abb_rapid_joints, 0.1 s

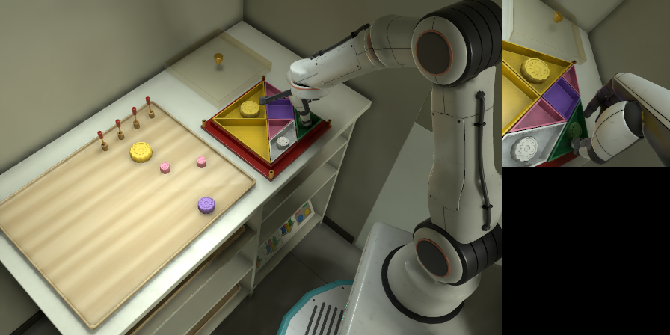R joints 36 22 121 -85 31 81, 447 -405 73, -21 -12 -97, 47 -88 0, 27, tips 21 33 177, 22 100 178, 9 61 106, -14 57 94, -31 55 84. Torso joints 530. Base. Camera 277 496 1044, 19 -55 -81, -92 -38 4
MoveAbsJ [36.4,21.9,120.9,-85.1,30.7,81.5], vmax, fine, tool0;
g_MoveTo 26.8;
Set_thumb [21.1,32.6,176.9];
Set_index [21.6,100.2,178.0];
Set_middle [9.1,61.3,105.6];
Set_ring [-14.3,57.2,93.9];
Set_little [-30.7,55.5,84.3];
Set_torso [530.3];
Set_base [0.0,0.0,0.0];

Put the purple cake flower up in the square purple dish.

MoveAbsJ [33.9,20.0,121.2,-80.4,33.5,78.6], vmax, fine, tool0;
g_MoveTo 41.7;
Set_thumb [21.1,22.6,176.9];
Set_index [21.6,110.9,178.0];
Set_middle [9.0,61.4,105.9];
Set_ring [-14.4,57.2,93.7];
Set_little [-30.0,55.3,83.6];
Set_base [0.1,-0.1,0.0];
